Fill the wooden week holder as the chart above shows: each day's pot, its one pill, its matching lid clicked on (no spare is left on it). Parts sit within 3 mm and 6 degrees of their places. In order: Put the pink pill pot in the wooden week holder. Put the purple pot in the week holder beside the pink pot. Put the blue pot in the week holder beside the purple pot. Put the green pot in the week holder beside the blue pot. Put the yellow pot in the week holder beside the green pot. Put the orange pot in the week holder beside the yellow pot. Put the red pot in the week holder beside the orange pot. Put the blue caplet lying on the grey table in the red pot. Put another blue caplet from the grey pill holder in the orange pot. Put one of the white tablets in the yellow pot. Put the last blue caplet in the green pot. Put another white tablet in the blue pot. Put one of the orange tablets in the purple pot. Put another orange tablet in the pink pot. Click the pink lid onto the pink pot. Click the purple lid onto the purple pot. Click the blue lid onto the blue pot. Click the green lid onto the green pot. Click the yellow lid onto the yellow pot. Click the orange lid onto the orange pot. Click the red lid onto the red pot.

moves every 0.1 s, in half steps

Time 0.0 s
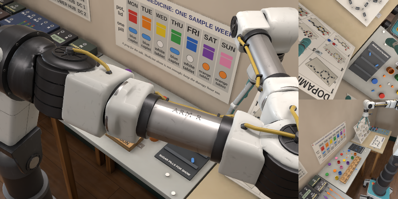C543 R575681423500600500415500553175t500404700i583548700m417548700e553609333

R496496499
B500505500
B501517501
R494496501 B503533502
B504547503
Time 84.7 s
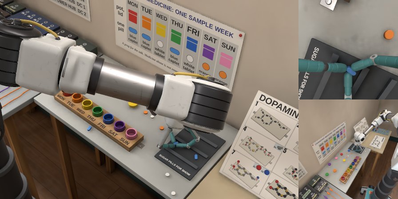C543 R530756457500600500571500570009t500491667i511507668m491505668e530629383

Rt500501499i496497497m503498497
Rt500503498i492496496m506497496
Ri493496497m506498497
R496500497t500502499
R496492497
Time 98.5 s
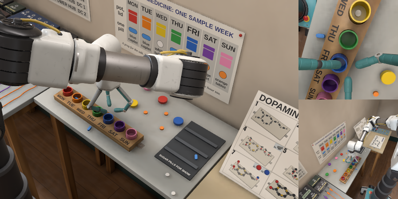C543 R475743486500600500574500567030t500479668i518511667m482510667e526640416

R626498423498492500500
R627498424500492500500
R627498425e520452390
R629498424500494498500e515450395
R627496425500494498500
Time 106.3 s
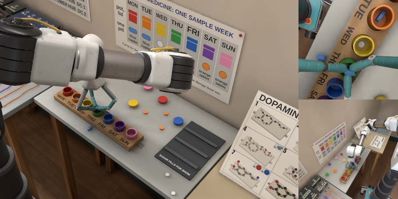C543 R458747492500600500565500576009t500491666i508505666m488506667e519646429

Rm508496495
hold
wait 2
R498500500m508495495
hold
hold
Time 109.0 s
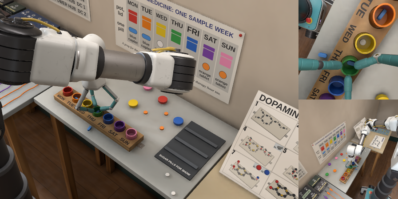C543 R460745490500600500565500576026t500481667i517509667m483509667e519645428

R567478430e546460413
R587486409
R600494396
R603496392
R604498390
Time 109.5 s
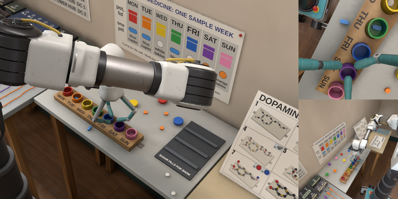C543 R477743472500600500565500576026t500481667i517510667m483509667e528638407

R604498390
R604498390e512444360
R604498390e505440364
R604496390
R604496390
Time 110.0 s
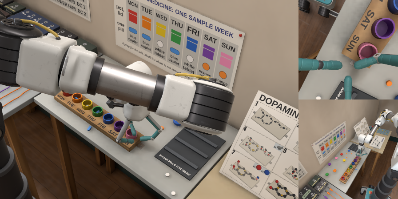C543 R498743451500600500565500576026t500481667i517510667m483509667e530628380

R604496390
R604500390
R604504390
R591516404
R566534427
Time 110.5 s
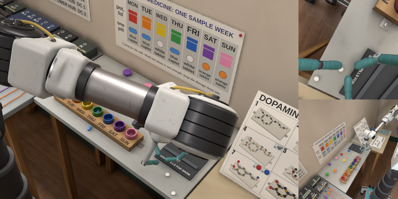C543 R518745431500600500565500576026t500481667i517510667m483509667e526618358

R539540457
R518530479
hold
hold
hold
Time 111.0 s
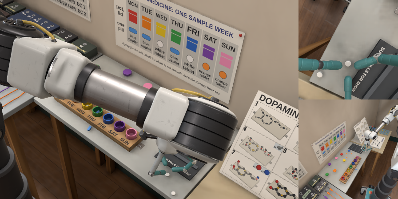C543 R522750427500600500565500576026t500481667i517510667m483509667e525618356

hold
R500512500
R500524498
R500538498
R500542498
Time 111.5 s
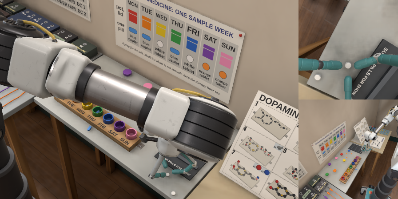C543 R522754427500600500565500576026t500481667i517510667m483509667e525619358

R498536498
R498528500
hold
hold
hold
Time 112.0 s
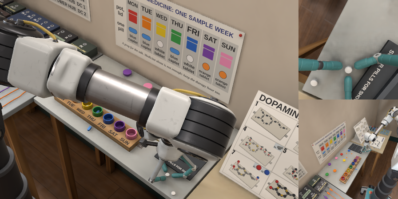C543 R522758426500600500565500576025t500481666i516510667m483509667e526622360

Rt500499502
hold
Rm500501501
Rt500501502i498499501m502499501
Rt500503502i496498501m504498501
hold
Rt500504501i496497500m504498500
Rt500504501i496497500m504498500
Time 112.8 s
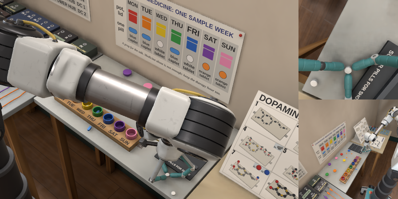C543 R522758427500600500565500576015t500486666i512507667m488507667e526622360

Ri496497500m504498500
Rt500503501i496498500m504498500
Rt500500501i498499499m502499499
Rt500504498i494497496m506497496
Rt500507496i490495494m510494494
Rt500508496i490494494m510494494
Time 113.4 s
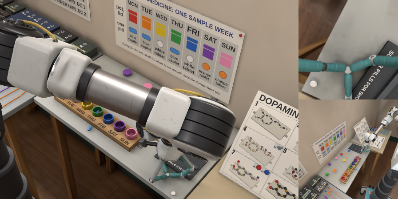C543 R522758427500600500565500576009t500489665i509505666m491506666e526622361

R500494498t500507497
R498484498t500506497
R498470498
R497456504
R490434520
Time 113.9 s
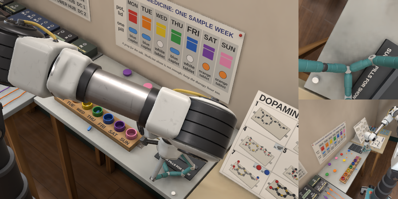C543 R522755427500600500565500576007t500491664i509504666m491505666e526620359

R481420543
R468428577e512496531
R456450606
R453474625
R449488635
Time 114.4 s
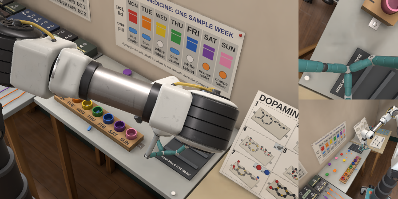C543 R517744441500600500565500576007t500491664i509504666m491505666e528620366

R447494634
R440496635
R433498629
R422496623e502534625
R408498612t500504499i490496494m510495494e496530620
